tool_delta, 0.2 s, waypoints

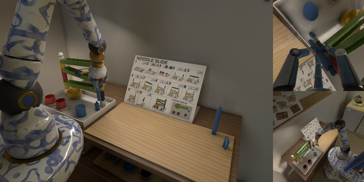R -204 392 845, -16 92 36, 3 -36 93, 15, tips 0 -15 145, 13 7 145, -15 8 146. Base. Camera 554, 0 44 90, 100 0 0

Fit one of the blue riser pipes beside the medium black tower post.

R509506505499503501485t500514492i483491490m518491489 B500500500
